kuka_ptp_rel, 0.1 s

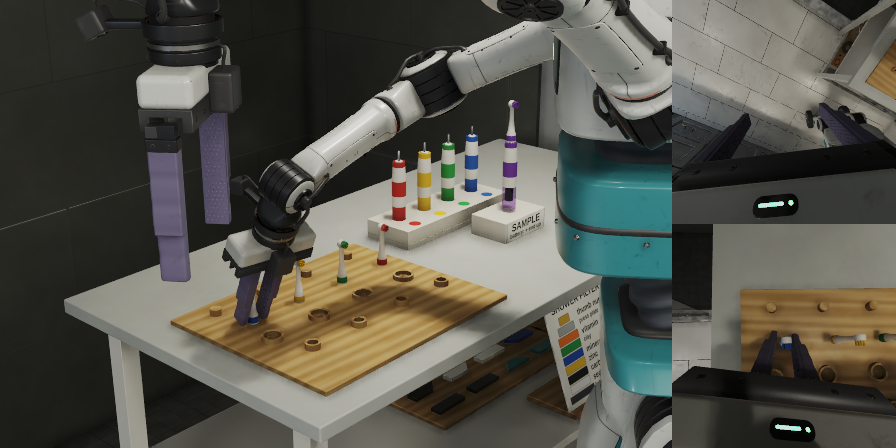R joints 63 18 -90 68 -137 78 -76, 583 -176 26, 31 -30 -90, -70 -72 0, 26. L joints -33 129 32 83 123 -87 13, 471 422 392, 0 0 -100, 0 -100 0, 128. Torso joints 389. Base. Camera 178 1340 769, 16 -92 -36, -99 -17 -2

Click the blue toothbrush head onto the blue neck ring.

R: GRIP(0.0)
